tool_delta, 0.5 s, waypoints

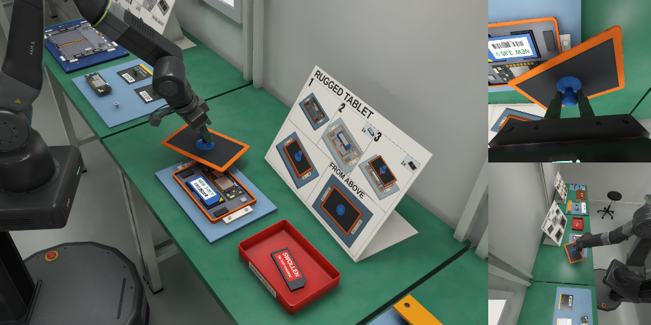R -113 788 1034, 31 93 21, -56 0 83, 29. Base. Camera 887, -1 65 76, 100 1 0

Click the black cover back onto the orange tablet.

R548392496517496538471 B500500500
